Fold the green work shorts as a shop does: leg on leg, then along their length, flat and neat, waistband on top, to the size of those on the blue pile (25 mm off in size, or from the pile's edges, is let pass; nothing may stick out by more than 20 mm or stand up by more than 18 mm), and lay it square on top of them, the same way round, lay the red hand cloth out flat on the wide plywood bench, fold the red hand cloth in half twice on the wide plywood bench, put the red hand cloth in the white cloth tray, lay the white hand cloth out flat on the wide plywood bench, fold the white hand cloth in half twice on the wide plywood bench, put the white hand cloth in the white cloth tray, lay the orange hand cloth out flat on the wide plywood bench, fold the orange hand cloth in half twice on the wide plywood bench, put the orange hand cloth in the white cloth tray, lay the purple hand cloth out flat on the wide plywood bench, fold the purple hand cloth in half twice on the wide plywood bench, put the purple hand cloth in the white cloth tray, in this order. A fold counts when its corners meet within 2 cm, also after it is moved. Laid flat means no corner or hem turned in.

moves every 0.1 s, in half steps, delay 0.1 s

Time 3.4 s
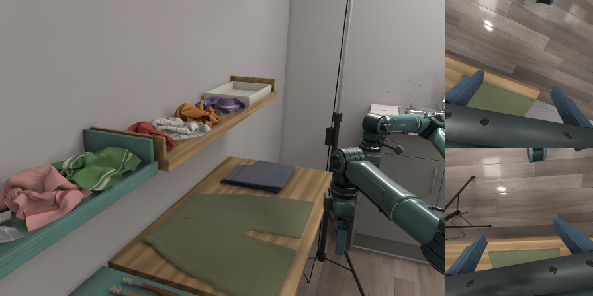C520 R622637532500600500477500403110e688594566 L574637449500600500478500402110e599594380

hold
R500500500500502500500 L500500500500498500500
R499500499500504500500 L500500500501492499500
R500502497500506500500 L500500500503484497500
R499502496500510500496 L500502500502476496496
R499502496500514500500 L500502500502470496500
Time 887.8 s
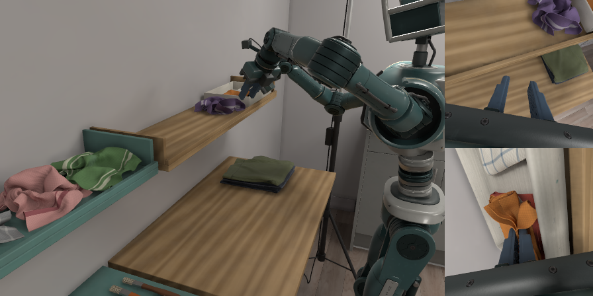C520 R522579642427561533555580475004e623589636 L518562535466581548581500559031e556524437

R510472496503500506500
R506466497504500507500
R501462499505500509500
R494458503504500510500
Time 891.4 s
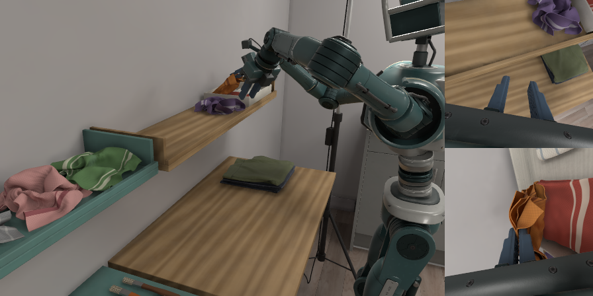C520 R511563647419546537542589481004e615582634 L518562535466581548581500559031e556524437

R523512489
R522514491499500496500
R522516491497500494500
R519516491
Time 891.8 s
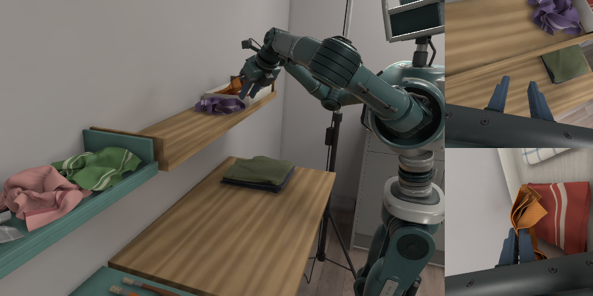C520 R516566645421549536545587480004e618584635 L518562535466581548581500559031e556524437

R519518491499500496500
R517518492497500494500
R514518495497500494500
R511516495497500494500
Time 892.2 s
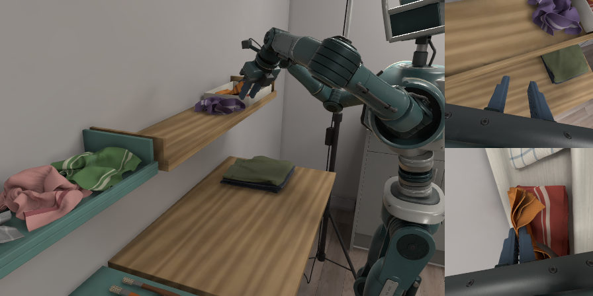C520 R520570643422552535548585479004e621586636 L518562535466581548581500559031e556524437

R511516495
R511516495499500496500
R510514496499500496500
R507512496497500497500
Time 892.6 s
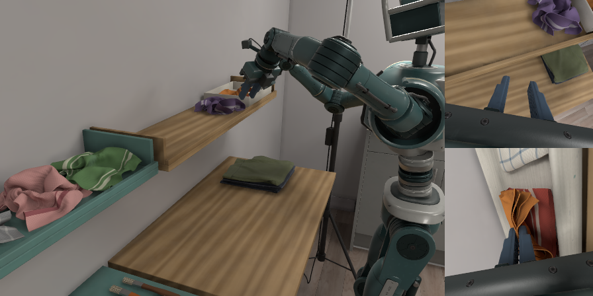C520 R522573642424555534550583478004e623588637 L518562535466581548581500559031e556524437

R503508497497500497500
hold
R500500500
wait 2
R501502499500502500500
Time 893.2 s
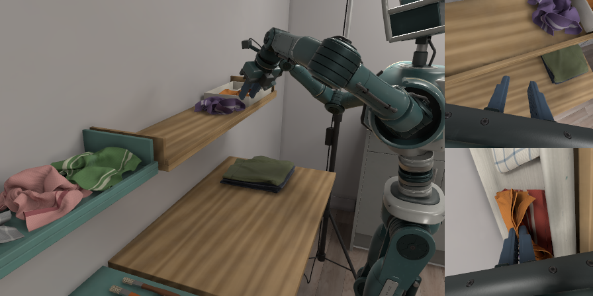C520 R523575641425557534552582477004e623588637 L518562535466581548581500559031e556524437

R503506500
R504508499500504497500
R504510499499506496500
R503510497497506497500
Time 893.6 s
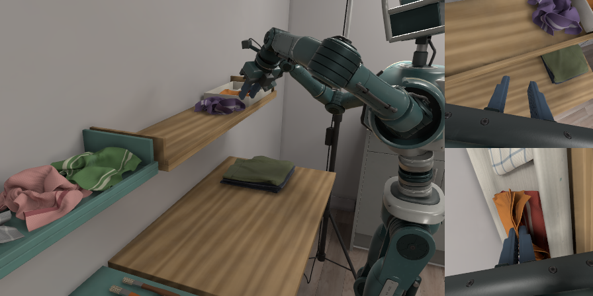C520 R524576641426557536552582475004e623588637 L518562535466581548581500559031e556524437

R504510499497506497500
R504510499499504496500
R503510497499504496500
R501510499499502496500
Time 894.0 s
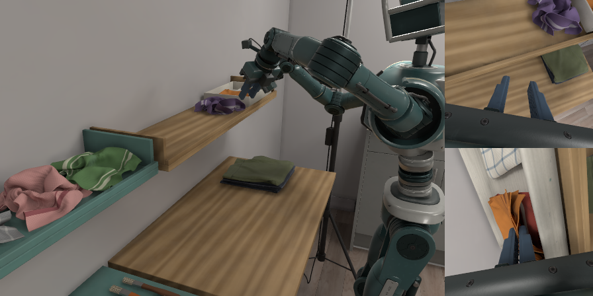C520 R524578641429560538553580472004e623589636 L518562535466581548581500559031e556524437

R501506499499502496500
hold
R500500500
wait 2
R500500500500500500509
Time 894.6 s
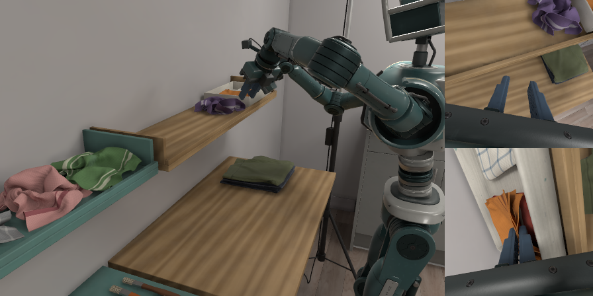C520 R525579641431561538554579471004e622589636 L518562535466581548581500559031e556524437

hold
R500500500500500500510
R499498501500500500507
R500496500
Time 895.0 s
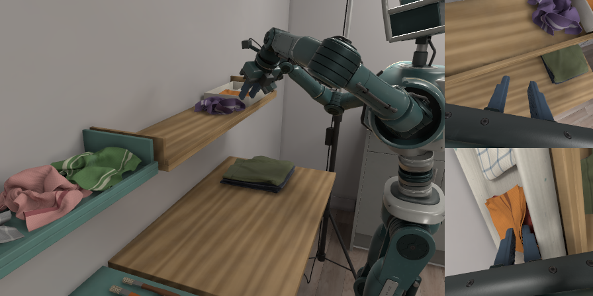C520 R524579641431561538554579471015e622589636 L518562535466581548581500559031e556524437

R504494499
R506492497
R507492496
R509492495
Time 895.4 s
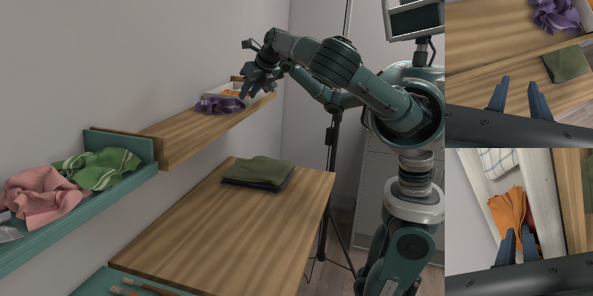C520 R525578640431561538554579471012e622588636 L518562535466581548581500559031e556524437

R511490495
R511490495499500501503e501504499
R513490493
R514490492
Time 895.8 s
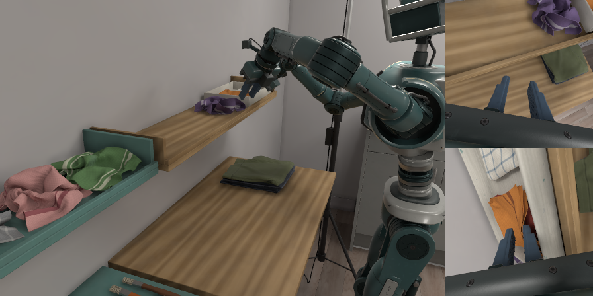C520 R528576639431561538554579470015e622588636 L518562535466581548581500559031e556524437

R516486491
R519484491
R520480489
R522478488501500499503
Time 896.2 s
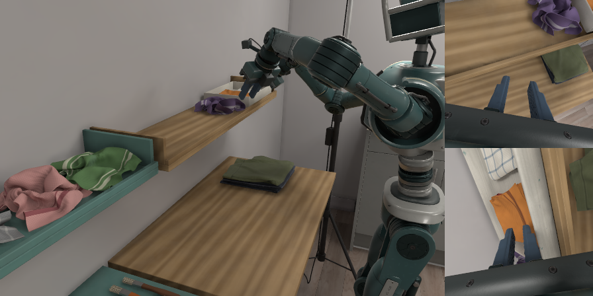C520 R532573637431561538554579470015e623588637 L518562535466581548581500559031e556524437

R523474487
R522476488
R517482492
R510490496
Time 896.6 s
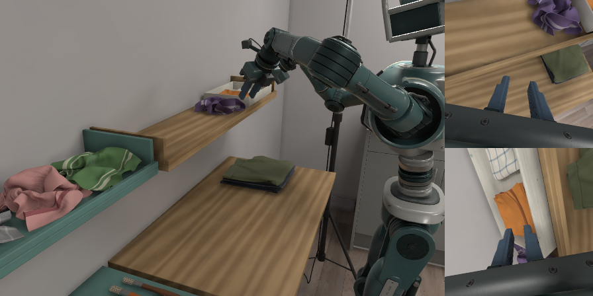C520 R536568634431561538554579471018e623586638 L518562535466581548581500559031e556524437

hold
hold
hold
R496502507499498499500
R490502518
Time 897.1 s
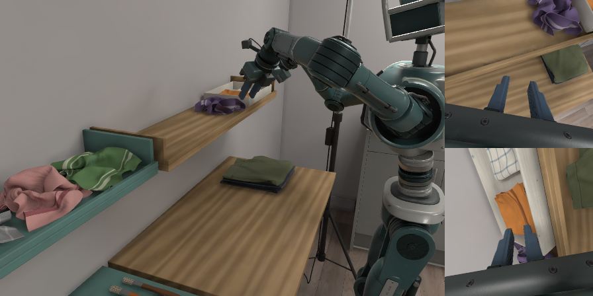C520 R537567634431561538554579471018e623585638 L518562535466581548581500559031e556524437

R483502532497496497500
R479502542496494493500
R477504543496494493500
R477504540496494493500
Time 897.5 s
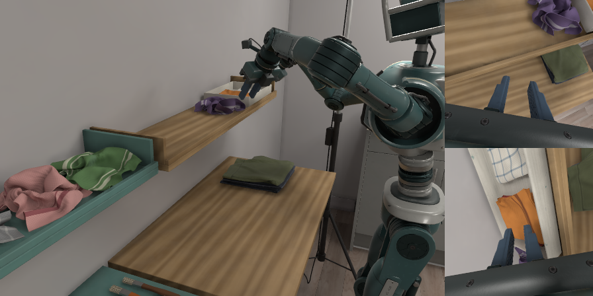C520 R534567641432564535558576471018e623584639 L518562535466581548581500559031e556524437

R480506538496494493500
R485506533496494493500
R486510532497496494500
R488512528497500494500
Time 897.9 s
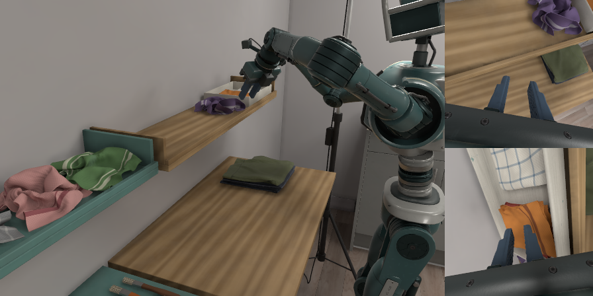C520 R530569649434569529563572471018e621580639 L518562535466581548581500559031e556524437

R489518527
R492522524499500496500
R495524518497500494500
R495522513497500494500
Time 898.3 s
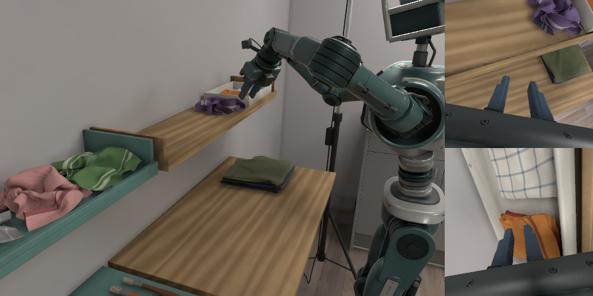C520 R527572655437572528566569470018e621579639 L518562535466581548581500559031e556524437

R497518506
R500514497
R502514496
R503512497
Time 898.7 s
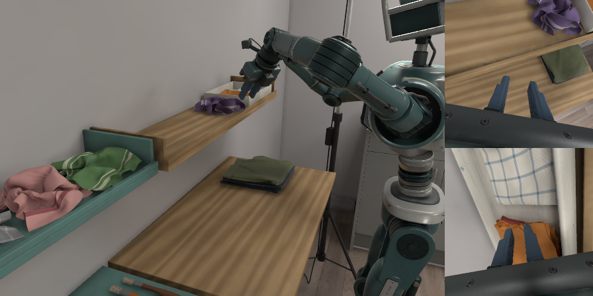C520 R527576656439574527568567470018e620580638 L518562535466581548581500559031e556524437

R502508496
R502506496
R503506494
R503506494
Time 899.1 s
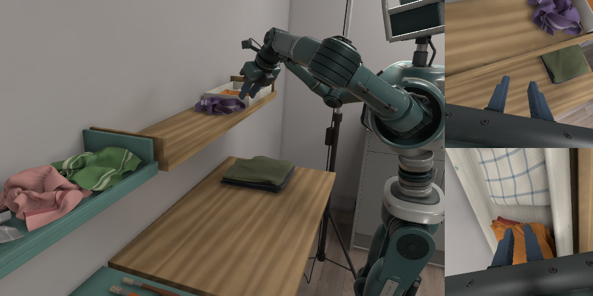C520 R527578655439574527568567470018e621582638 L518562535466581548581500559031e556524437

R502506496
R502504496
R502502496
R502502496
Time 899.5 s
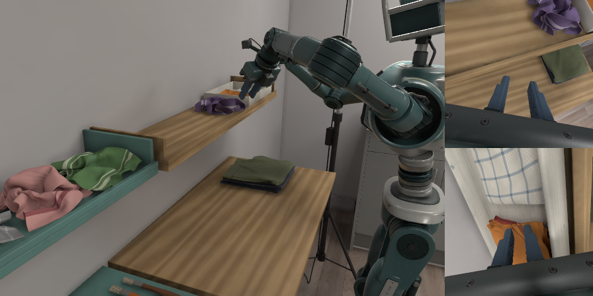C520 R527580654439574527568567470018e622583638 L518562535466581548581500559031e556524437

R502504496
R502502496
R502500496
hold
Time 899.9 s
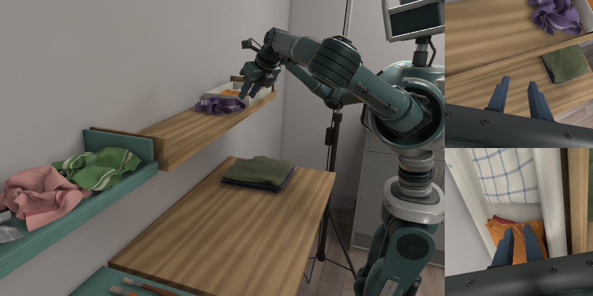C520 R528580653439574527568567470018e622583638 L518562535466581548581500559031e556524437

R501502499
hold
R500500500
hold
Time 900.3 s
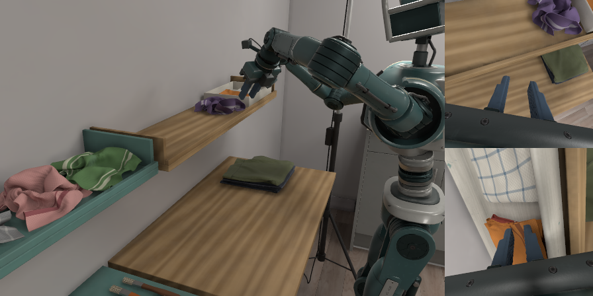C520 R528580653439574527568567470018e622584638 L518562535466581548581500559031e556524437

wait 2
R500498500
R500494500
R500492500
R500488500
R500484500
